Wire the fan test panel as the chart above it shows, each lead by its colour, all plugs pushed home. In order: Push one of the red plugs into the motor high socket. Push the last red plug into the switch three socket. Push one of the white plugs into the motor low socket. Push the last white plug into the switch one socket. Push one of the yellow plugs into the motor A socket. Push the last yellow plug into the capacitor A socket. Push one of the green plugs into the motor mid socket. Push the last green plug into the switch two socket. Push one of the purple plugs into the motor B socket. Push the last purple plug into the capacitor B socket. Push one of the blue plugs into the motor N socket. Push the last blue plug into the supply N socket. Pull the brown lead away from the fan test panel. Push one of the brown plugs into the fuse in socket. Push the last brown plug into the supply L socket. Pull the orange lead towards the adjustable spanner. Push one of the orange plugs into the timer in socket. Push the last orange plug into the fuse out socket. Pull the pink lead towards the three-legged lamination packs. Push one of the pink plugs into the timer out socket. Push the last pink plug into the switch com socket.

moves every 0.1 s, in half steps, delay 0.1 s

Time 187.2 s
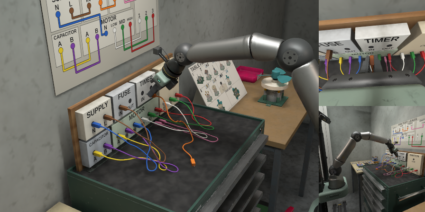C525 R489648589446577534553500585012e596590521

R481502511
R482500513
R480498514501500502500
R478500514502500504500
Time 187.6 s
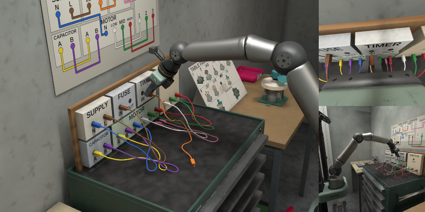C525 R485648591447578533553500585012e592594523

R475502513
R474502516503500503500
R475502513
hold
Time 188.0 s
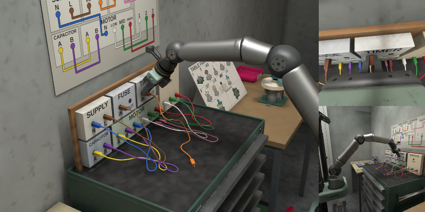C525 R482648593448579533553500585012e589597525

R478500514503500507500
hold
R479500512
R488500508502500504500
R498502501501500502510
